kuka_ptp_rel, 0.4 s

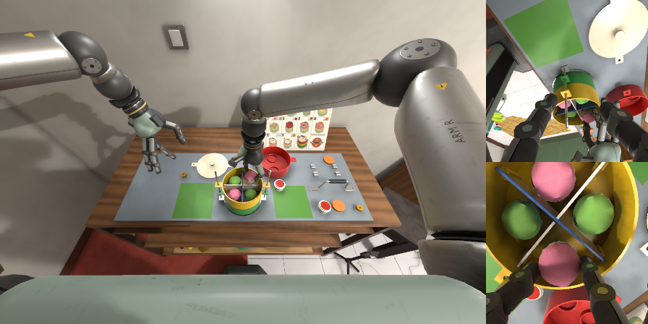R joints 105 11 -117 95 -64 17 128, 501 -27 152, -7 2 -100, 71 70 -4, 40, tips 0 -37 146, 23 93 136, 0 20 158, -23 92 137. L joints 124 51 -125 103 -64 37 -61, 509 237 282, -10 -36 -93, 90 -42 6, 45, tips 0 44 145, 23 -92 137, 0 -18 157, -23 -92 137. Torso joints 800. Base. Head 0 52. Camera 131 2 700, 61 0 -79, 0 -100 0

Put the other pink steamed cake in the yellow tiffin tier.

R: PTP_REL {A1 -1.15, A2 -0.29, A3 -0.43, A4 -0.64, A5 0.50, A6 -0.89, A7 -0.29}
R: GRIP(25.0)
